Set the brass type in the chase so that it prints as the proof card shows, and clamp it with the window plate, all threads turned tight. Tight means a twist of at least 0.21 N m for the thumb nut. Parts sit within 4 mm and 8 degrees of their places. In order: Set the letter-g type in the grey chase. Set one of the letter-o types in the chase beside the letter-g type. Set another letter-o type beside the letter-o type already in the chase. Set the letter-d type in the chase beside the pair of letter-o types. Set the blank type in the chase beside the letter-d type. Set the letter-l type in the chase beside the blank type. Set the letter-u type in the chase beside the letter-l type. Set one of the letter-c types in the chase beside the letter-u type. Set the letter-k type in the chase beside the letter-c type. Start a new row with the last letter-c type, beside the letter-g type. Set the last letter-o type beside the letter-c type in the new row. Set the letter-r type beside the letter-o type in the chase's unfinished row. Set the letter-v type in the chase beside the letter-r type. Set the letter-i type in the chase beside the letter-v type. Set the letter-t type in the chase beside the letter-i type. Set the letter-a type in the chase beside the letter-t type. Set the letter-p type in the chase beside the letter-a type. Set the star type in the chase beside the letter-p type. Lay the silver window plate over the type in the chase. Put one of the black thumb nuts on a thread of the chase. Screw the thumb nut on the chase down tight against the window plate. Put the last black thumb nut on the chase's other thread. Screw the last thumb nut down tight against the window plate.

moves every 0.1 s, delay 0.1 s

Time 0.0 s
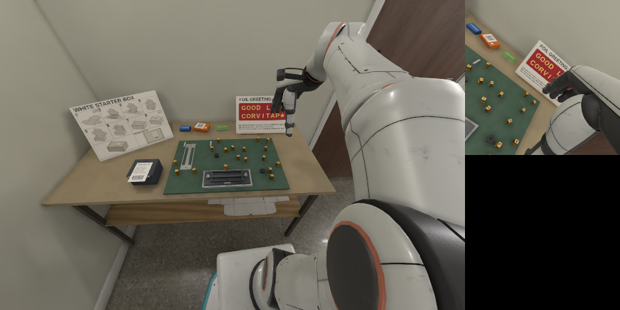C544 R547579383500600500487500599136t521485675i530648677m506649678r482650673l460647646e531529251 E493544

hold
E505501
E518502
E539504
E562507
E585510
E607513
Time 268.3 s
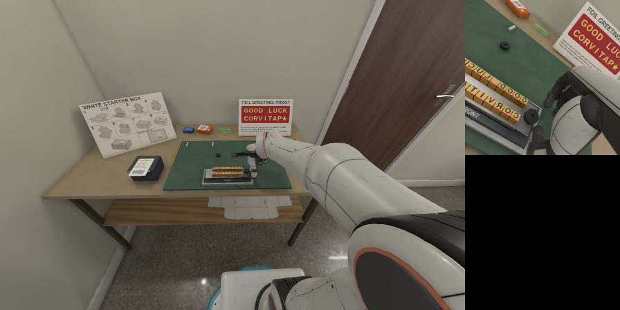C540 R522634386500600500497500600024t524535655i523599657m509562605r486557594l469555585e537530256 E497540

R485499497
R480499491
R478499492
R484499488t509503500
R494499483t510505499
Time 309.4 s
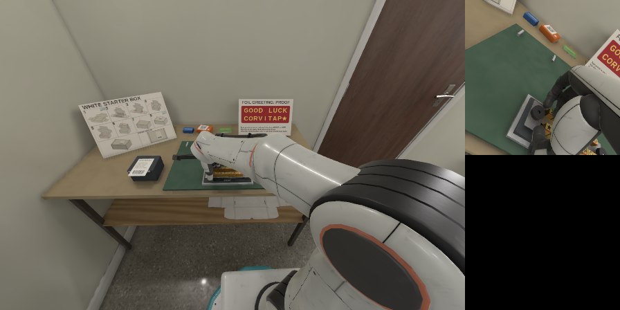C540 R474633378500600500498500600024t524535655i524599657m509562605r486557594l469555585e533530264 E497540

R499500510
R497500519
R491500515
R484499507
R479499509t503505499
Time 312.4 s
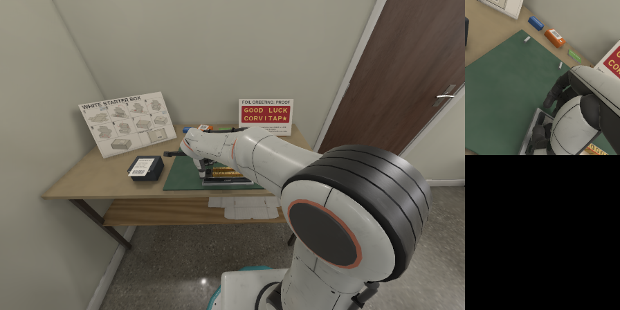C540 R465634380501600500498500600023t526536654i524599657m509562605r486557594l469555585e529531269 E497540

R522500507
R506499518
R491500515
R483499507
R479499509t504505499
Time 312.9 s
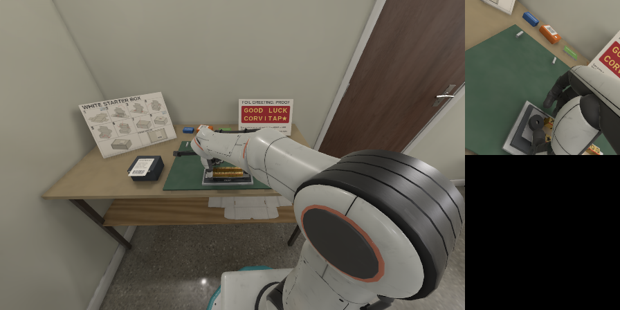C540 R472634383500600499497501600029t520530656i524599657m509562605r486557594l469555585e530531269 E497540

R479499511t505507498
R489500496t503509497
R502500476t501508497
R519499477t499501499
R530499491t499498501
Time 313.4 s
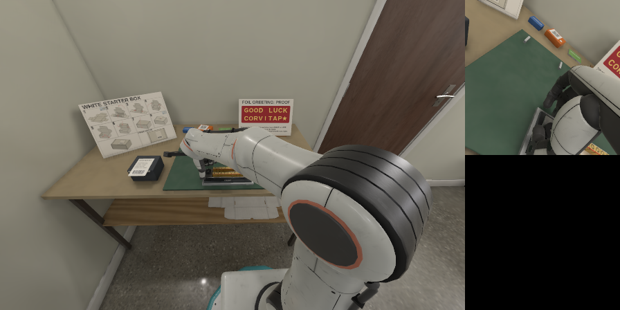C540 R466634379501600500497500600022t525537654i524599657m509562605r486557594l469555585e531531267 E497540

R522500508
R506499518t499498501
R491499515
R483499507
R479499508t503505499
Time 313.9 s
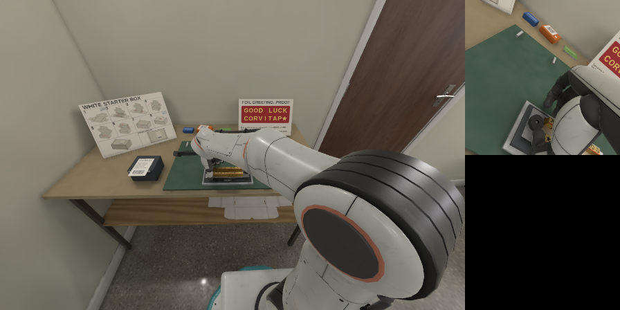C540 R471634383500600499497501600030t519529656i524599657m509562605r486557594l469555585e530531270 E497540

R479499511t505507498
R488500497t503509497
R501500477t501508497
R519499477t500502499
R530499491t499499501
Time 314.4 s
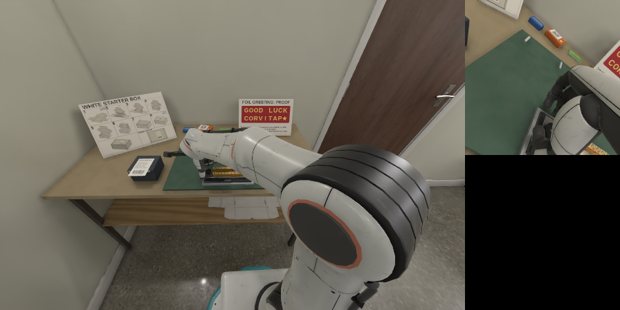C540 R466634379501600500497500600022t525537654i524599657m509562605r486557594l469555585e531531267 E497540

R522500508t499497501
R506499518
R491499515
R483499507
R479499509t503504499
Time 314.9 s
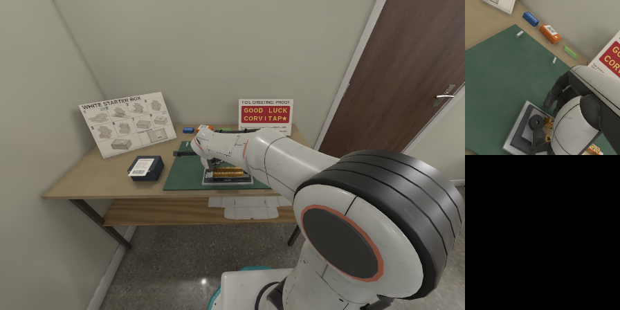C540 R471634383500600499497501600029t520530656i524599657m509562605r486557594l469555585e530531270 E497540

R479499511t505507498
R489500497t502509497
R502500477t501507498
R519499477t500501500
R529499491t499498501
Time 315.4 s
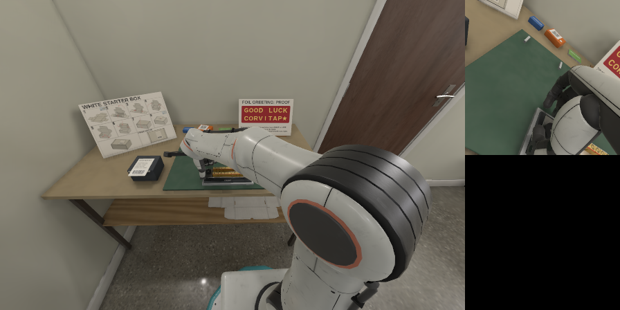C540 R466634379501600500497500600022t525537654i524599657m509562605r486557594l469555585e531531267 E497540

R522500508
R506499518
R492499514
R483499507
R478499509t503505499
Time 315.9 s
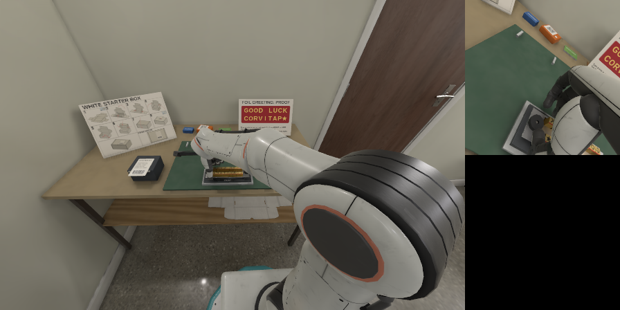C540 R471634383500600499497501600029t520530656i524599657m509562605r486557594l469555585e530531270 E497540

R479499511
R489500496t502509497
R502500476t501508497
R519499477t500502499
R530499491t499498500
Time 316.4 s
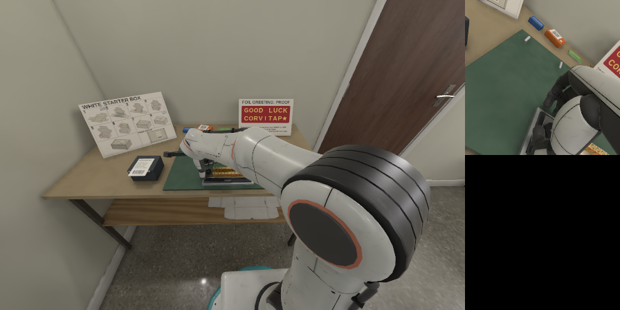C540 R466634379501600500497500600022t525537654i524599656m509562605r486557594l469555585e531531267 E497540

R522499508
R506499518t499498501
R491500515
R483500507
R478499509
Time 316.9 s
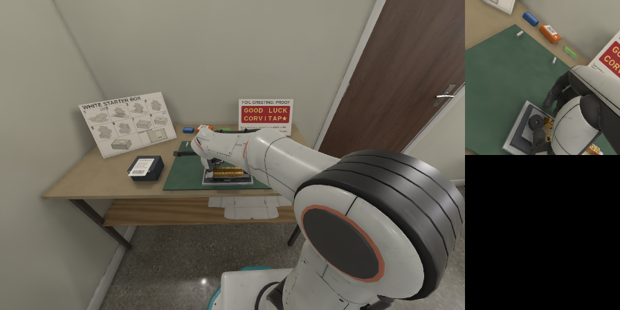C540 R471634383500600499497501600029t519530656i524599657m509562605r486557594l469555585e530531270 E497540

R478500511t506506499
R488500497t504509497
R502500477t501508497
R520498477t500502499
R530499489t499498500
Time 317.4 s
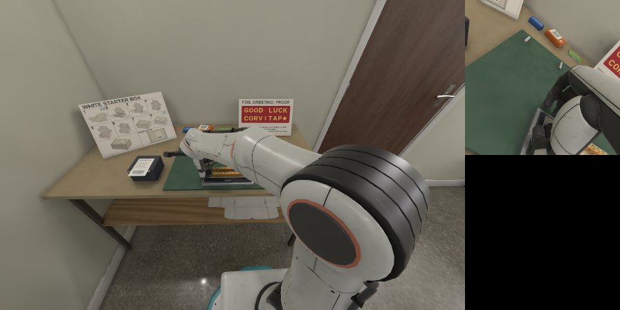C540 R466634379501600500497500600022t525537654i524599657m509562605r486557594l469555585e531531267 E497540

R522500497t499497501
R509500499t499498501
R501499499500500500500
hold
hold
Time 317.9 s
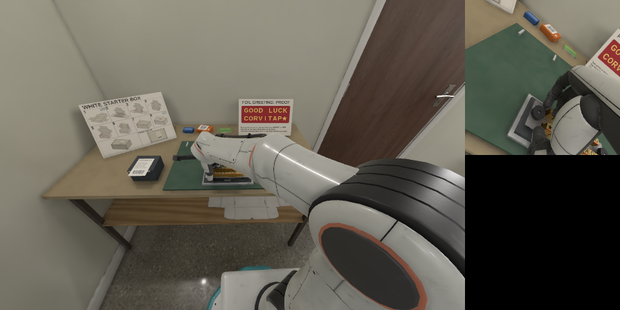C540 R473634378500600500497500600025t524534655i524599657m509562605r486557594l469555585e533531264 E497540

R501499510
R499499518
R491500514
R484500506
R479499507
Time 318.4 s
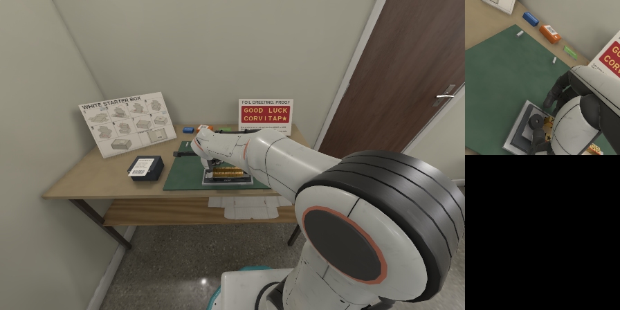C540 R471634383500600499497501600029t520530656i524599657m509562605r486557594l469555585e530531269 E497540

R480499509t504506498
R489500496t502508497
R502500479t501507498
R519499480t500501500
R530499491t499498501
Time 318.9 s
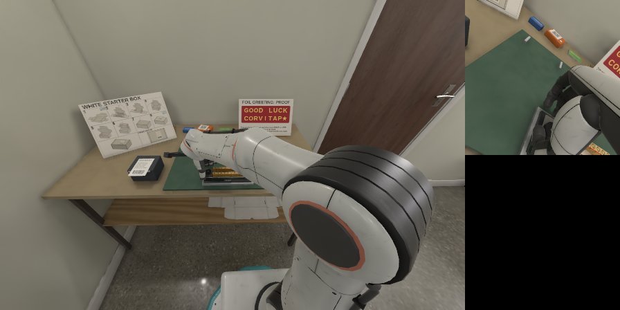C540 R466634379500600500497500600022t525537654i524599656m509562605r486557594l469555585e531531267 E497540

R522499507
R506499516
R492500513
R483500506
R479499507
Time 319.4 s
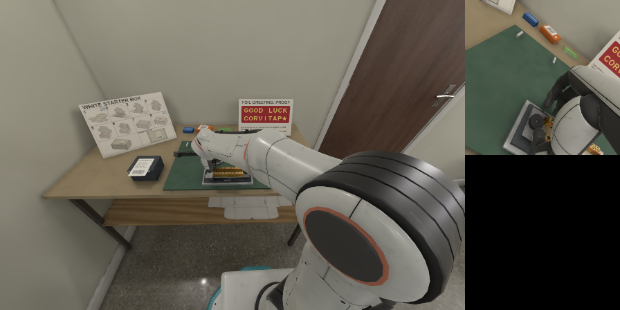C540 R471634383500600499497501600029t521530656i524599657m509562605r486557594l469555585e530531269 E497540

R480499509t504506498
R489500496t502507498
R501500480t501506498
R519499480t499501500
R530499491t499499500
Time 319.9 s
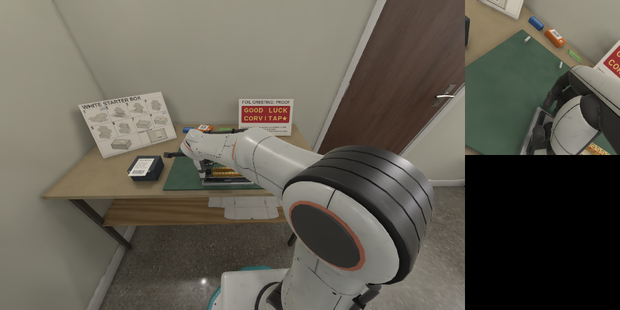C540 R466634379500600500497500600023t525536654i524599657m509562605r486557594l469555585e531531267 E497540

R523499507
R506499516
R491500513
R483500506
R479499508
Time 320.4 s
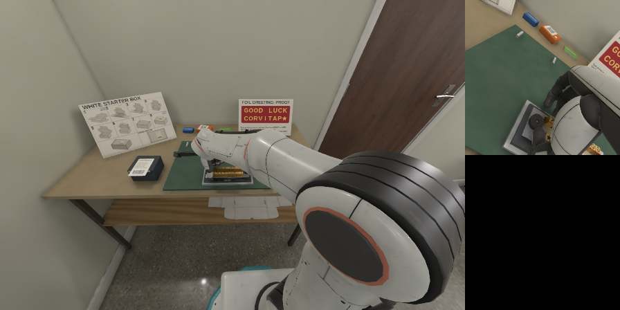C540 R472634382500600499497501600028t521531655i524599657m509562605r486557594l469555585e531531268 E497540

R479499510
R486499498t507508498
R497499483t507510497
R518500481t502503499
R530499492t499499500
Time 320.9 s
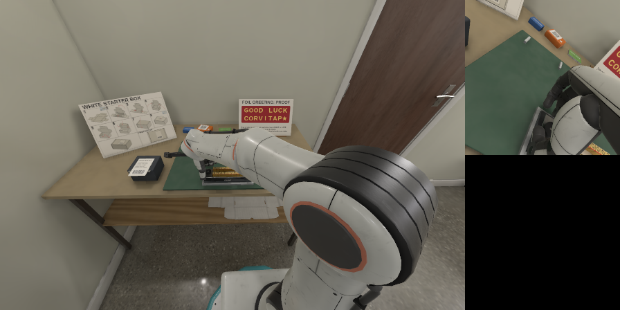C540 R465634380500600500497500600023t525536654i524599657m509562605r486557594l469555585e529531269 E497540

R522499507
R506499516
R492500513
R483499506
R478499507
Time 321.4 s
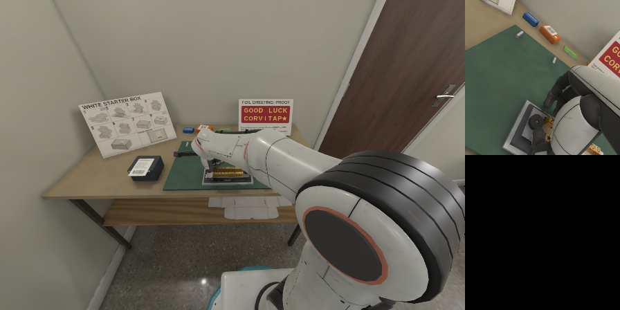C540 R471634383500600499497501600028t519531655i524599657m509562605r486557594l469555585e530531269 E497540

R477499509
R484499497t511507498
R493500484t514511497
R514501484t509507498
R529499493t501500500
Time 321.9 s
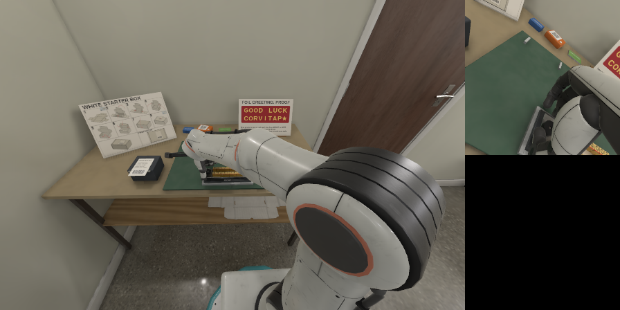C540 R465634380500600500497500600024t523535654i524599657m509562605r486557594l469555585e530531269 E497540

R523498507
R507499516t497497501
R491500513
R483499506
R479499507t503504499
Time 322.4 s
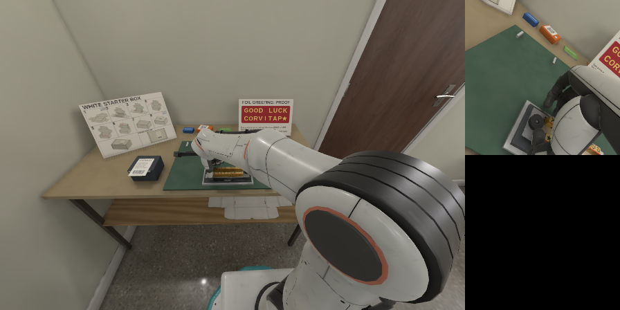C540 R471634383500600499497501600029t520530656i524599657m509562605r486557594l469555585e530531269 E497540

R479499509t506506498
R486499497t509508497
R494500484500499500500t511511496
R510501484499492499500t503505498
R520498494500483500500t499499501
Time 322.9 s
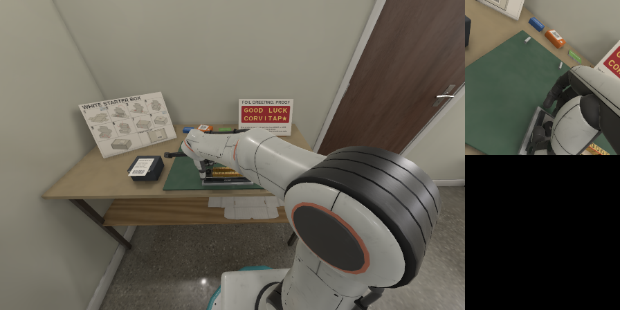C540 R466634379500600500494500600023t525536654i524599657m509562605r486557594l469555585e531531268 E497540

R517498500500480501500
R507498500500480501500
R501499500500484500500t499499500
R501499501500492500500
hold
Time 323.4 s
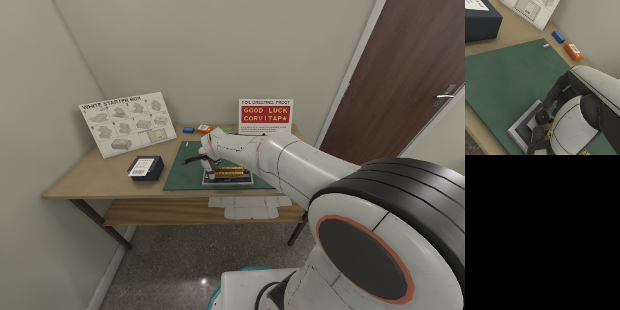C540 R470634379501600500462500593024t524535655i524599657m509562605r486557594l469555585e533531265 E497540

hold
R501499499
Rt500504500i500496500
R501499499t500505499i500496499m500500499r500500499l501500499
Rt500502500i500499500m500500501r500501500l501500500
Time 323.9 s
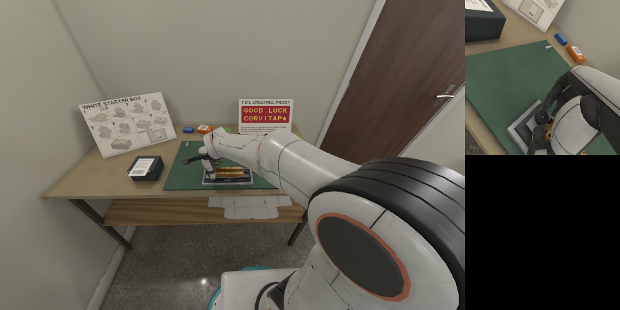C540 R471634379501600500462500593020t524537654i524596656m509562605r486557594l470555585e533531265 E497540

R501499499t500502499i500497499m500499500
Rt500506498i501492497m500500497r500501497l500501497
Rt500498500i500499500m500501500r500499500l500500501
Rt501503499i501496499m500500499r500500499l500500499
Rt500497502i499503502m500500502r500500502l500499502
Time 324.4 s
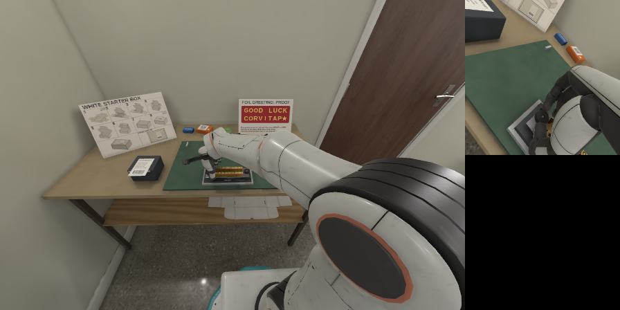C540 R471634379501600500462500593015t524540653i525592655m509562604r486557593l470556584e534531265 E497540

Rt500503501i500497501r500500501
Rt500504501i500497501m500500502
Rt500505500
Rt500499500i500495500
Ri500495500
R501499500t500501499i500498499
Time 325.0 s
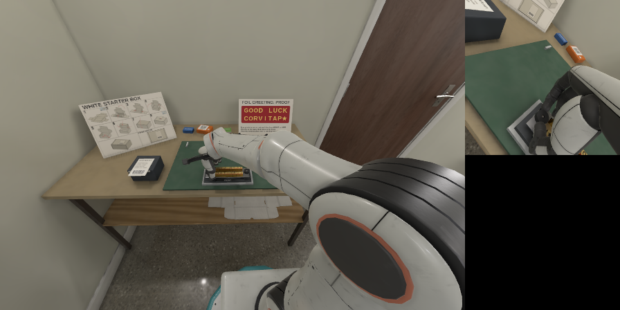C540 R471634379500600500462500593012t524541655i525588657m509561605r486557594l469555585e534531265 E497540

Rt501508497i501494496m500500496r500501497l501501497
Rt501510497i502492496m500499495r500500496l501501496
Rt501506498i501494497r500500496
Rt500508498i501493497m500500495r500500496l501501496
Rt500509497i501491496m500500495r500500496
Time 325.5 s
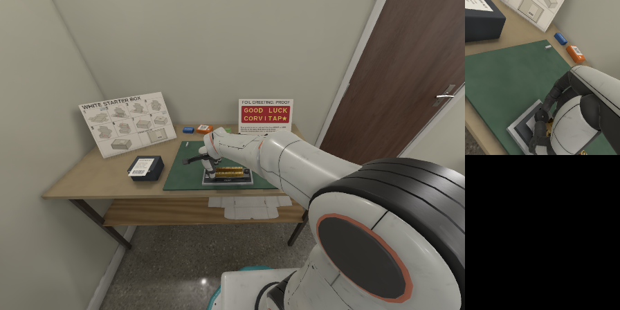C540 R471634379501600500463500593009t525543654i525587656m509561600r486557589l470556580e534531265 E497540

Ri501492497r500500496l501501497
R501499499500502501500t501509497i502491497m500500496r500501496l500501497
R501499499500507501500t501511496i502490495m500500496r500501496l500501497
R501499499500511500500t501512495i502488494m500500496r500501496l500501497
R501499500500512499500t501514495i502486494m500501497r499501496l500501497
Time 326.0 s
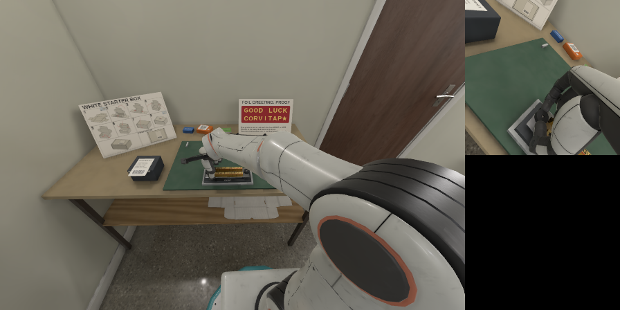C540 R471634379500600499472500596008t524545654i525587656m509561593r486558583l470558575e534531265 E497540

R501499500500512500500t502515494i503485493m500502497
R501499500501512500500r499502498l500501498
R501499500501513500500m500502498
R502499500500513500500t504515494r500502499
R502499500500510499500
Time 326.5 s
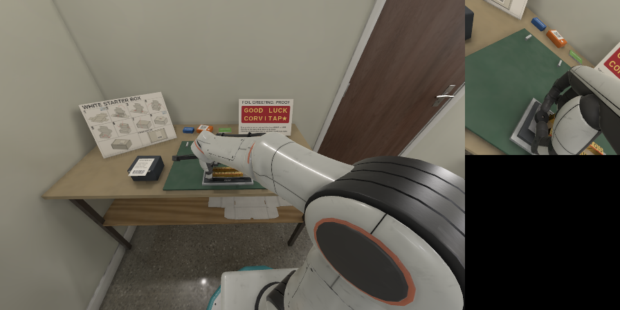C540 R471634379499600500495500600009t521545654i526586656m509564589r486560580l469559572e532531266 E497540

hold
hold
R501499500
hold
R501499500500504501500t506515494i501487494
R501499500500509501500
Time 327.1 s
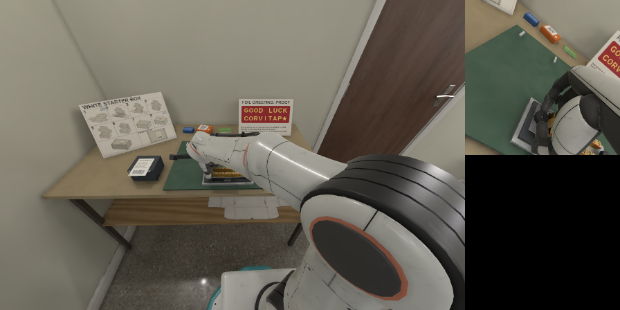C540 R471634379500600501501499600009t521545654i526585656m509564589r486560579l469559572e532531266 E497540

R501499499499513500500
R501499499499515500500
R501499499500516500500t508515493
R501499499500516500500
R501499499500513500500
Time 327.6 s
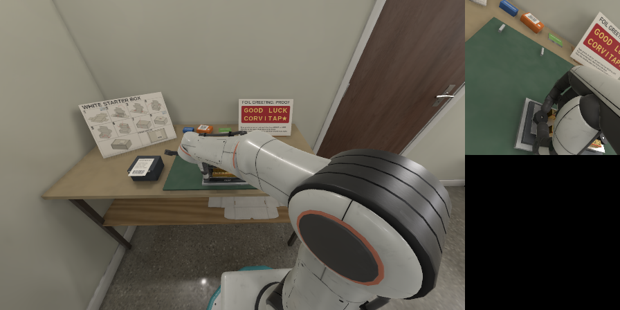C540 R471634378500600500527500596009t520544654i525585656m509564589r486560579l469559572e529531269 E497540

hold
hold
Rt507513494i501491496
Rt503505498i501496498
R499500500500501500500t500499500i500501500
hold
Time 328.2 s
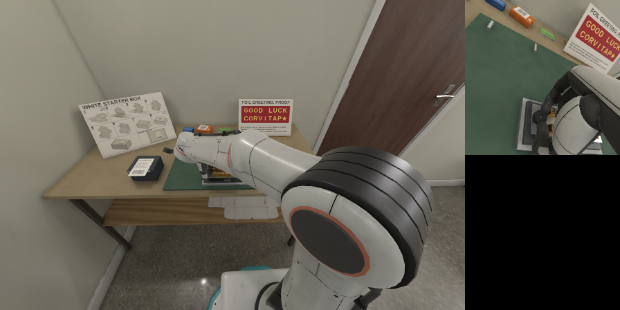C540 R471634378500600500532500595010t519544654i525585656m509564589r486560579l469559572e528531270 E497540

Rt501498500i500502500
Rt501498500i500502500
Rt501495500i499506500m500499502r500499501l500499501
R500499500t503494500i499508500m500499508r500500505l501498505
Rt503496500m500499508r500498505l500498504
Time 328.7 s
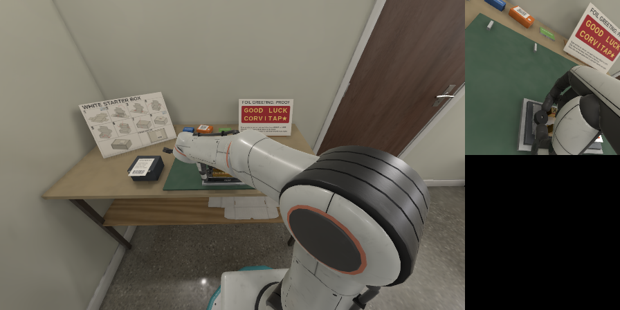C540 R471634379500600500533500594018t521538654i525592656m509563592r486560581l469558574e527532270 E497540

Rt503500500i500502500m500500509r500498510l501498508
Rm500500508l500499505
Rt501502500m500499507r500499506l500500504
Rr500500503l500500502
Rm500500502r500500503l501500502
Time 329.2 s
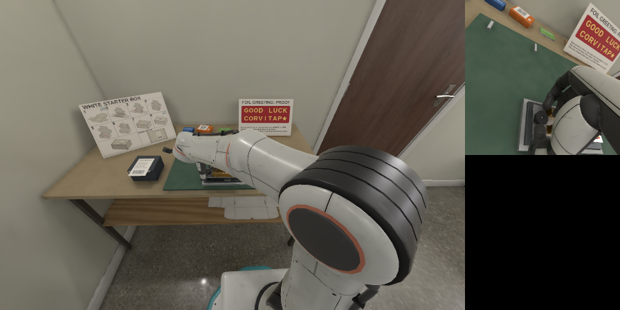C540 R471634379500600500533500595018t524539654i525594656m509562604r486557592l469556582e527532270 E497540

Rl501500502
R501499499500499500500l501500502
R501499499500491500500l500499501
R500499499500482500500l500499501
R501499499500477500500
R501499500500476500500
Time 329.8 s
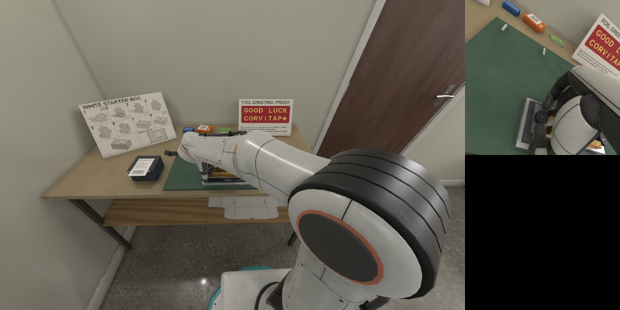C540 R471634378501600500510500599018t524539654i525594656m509562605r486557594l469556584e531531267 E497540

R501499500500476501500
R500499500500477501500
R501499500500478501500
R501499500500480501500
R501499500501485501500
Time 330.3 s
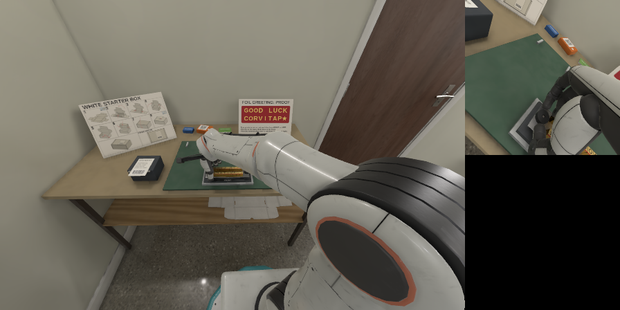C540 R471634379501600499468501595018t524539654i525594656m509562605r486557594l469555584e533531265 E497540

R501499500
R501499500500498501500t500505500i500496501
hold
Ri500496500
Rt500497500i500495500
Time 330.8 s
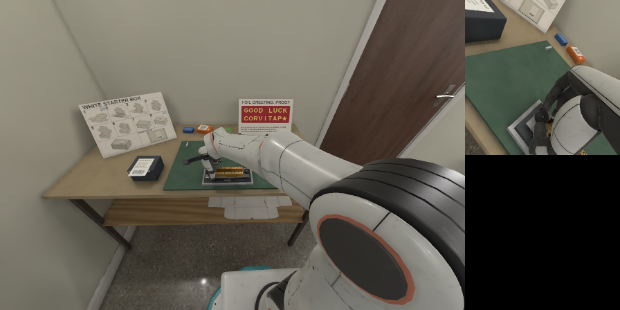C540 R471634379500600500462500592012t524543655i525591657m509562605r486557594l469555584e534531265 E497540

Rt500497500i500495500
Ri500498500
Rt501506498i501495497m500500499r500500498l501500499
Rt501513496i502490494m500499495r500500496l501501496
Rt502517494i503485492r500500496
Rm500500495r500500496l501501496
